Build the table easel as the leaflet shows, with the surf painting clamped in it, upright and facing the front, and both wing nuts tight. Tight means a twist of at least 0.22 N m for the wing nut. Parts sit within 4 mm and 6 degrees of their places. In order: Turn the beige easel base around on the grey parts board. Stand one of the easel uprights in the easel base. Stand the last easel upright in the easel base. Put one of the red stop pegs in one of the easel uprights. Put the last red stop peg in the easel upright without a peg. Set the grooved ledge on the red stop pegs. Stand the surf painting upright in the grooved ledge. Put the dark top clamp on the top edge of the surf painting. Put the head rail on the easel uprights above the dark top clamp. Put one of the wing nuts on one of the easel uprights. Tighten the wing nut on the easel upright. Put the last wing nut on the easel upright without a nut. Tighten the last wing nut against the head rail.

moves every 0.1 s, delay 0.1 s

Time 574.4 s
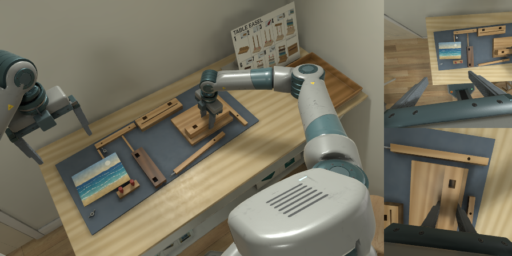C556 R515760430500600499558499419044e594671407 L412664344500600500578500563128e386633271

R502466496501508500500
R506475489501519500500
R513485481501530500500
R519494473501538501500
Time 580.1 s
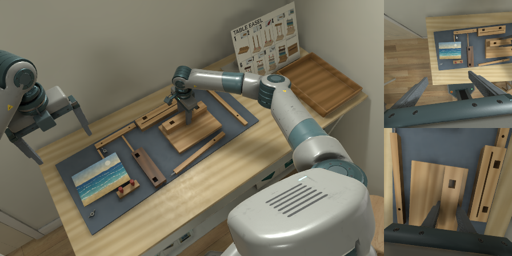C556 R489761436500600500441500581044e568681405 L412664344500600500578500563128e386632271

hold
R500497498
hold
hold
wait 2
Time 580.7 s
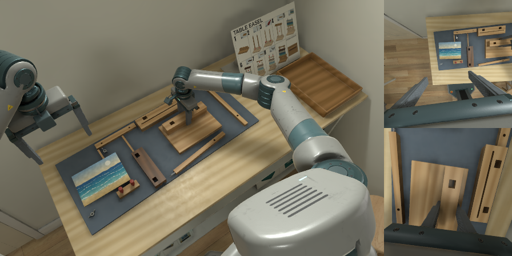C556 R489762436500600500441500581044e568681405 L412664344500600500578500563128e386632271

R500497498
hold
hold
R501496499
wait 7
R500498498500500500524
hold
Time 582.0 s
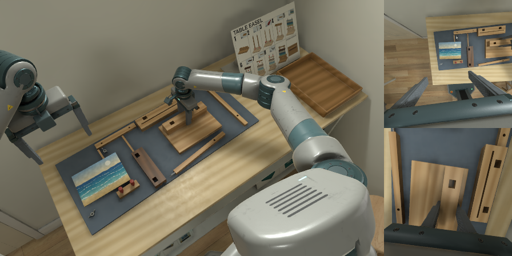C556 R489762436500600500441500581046e568681405 L412664344500600500578500563128e386632271

hold
hold
hold
R501500499
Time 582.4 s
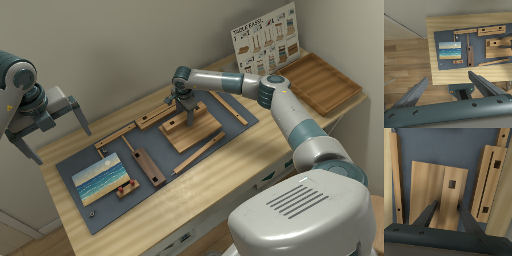C556 R489762436500600500441500581068e568681405 L412664344500600500578500563128e386633271

hold
hold
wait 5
R500495499 L505503501501498499460e501498502
R500489499 L511508504501495498460e501494500
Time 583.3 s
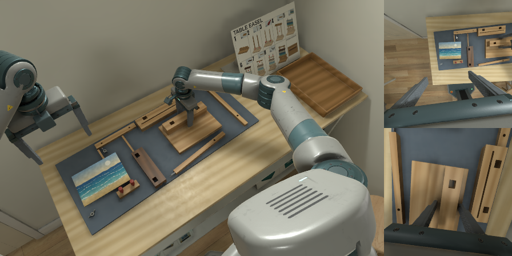C556 R489762436500600500441500581068e568682405 L412664344500600500578500563128e386633271

R500478499 L522518510502490495460e502488500
R501467498 L532526516502486493460e503486501
R505458496501500500500 L543536522503481490461e504498508
R512454493502500501500 L551542526504477489500
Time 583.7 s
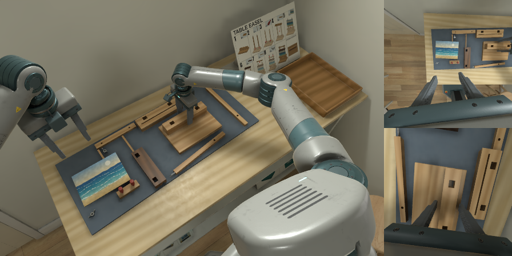C556 R489756436500600500441500581068e569679406 L418670347505600501571496570052e386629271

R525455486503499502500 L556547529505474487500
R538459480504500503500 L557547531505474487500e505540521
R551464473505500505500 L557548531505474487500e506545521
R560467468506500505500 L558547531505474487500
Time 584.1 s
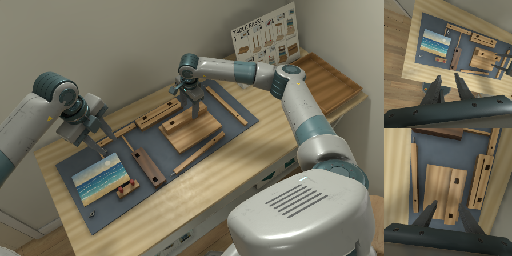C556 R496741432498600504441495580068e581672408 L436686357517598509546484587042e388636276

R566469465506500506500 L558547531505474486500
R567470463506500506500 L557548530504474485500
R567470463506500506500 L556548530502475484500
R565470464506500505500 L556547530500475483500
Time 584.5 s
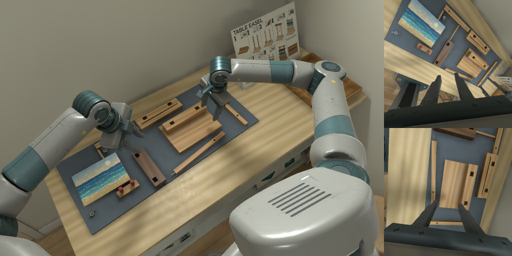C556 R518729421490599513442484580068e609666404 L456703369527594521514475596042e391651284

R560473467505500505500 L557547530499476482500
R553477471504500504500 L557547530499477482500
R539482478503500503500 L556547531499477481500
R526488484 L555547531498477481500
